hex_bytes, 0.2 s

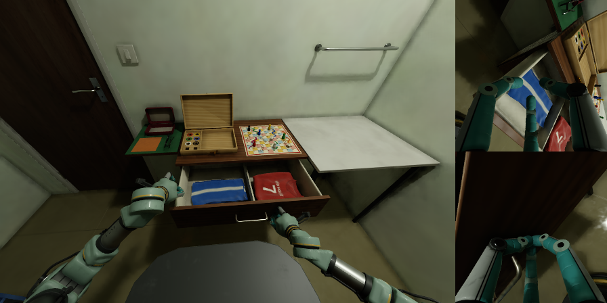R 229 686 352, -7 63 77, 5 78 -63, 0, tips 0 -3 141, 4 6 144, -6 4 144. L -234 531 399, -8 67 74, -6 -74 67, 33, tips 0 24 146, 21 -12 146, -21 -12 146. Base. Head -5 40. Camera 749, 0 65 76, 100 0 0

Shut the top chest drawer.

7FB77C8B68508017FBD4480074188E8DD86D8F07298828E6800800800800800800C52800800800800800800800800800800800800800800
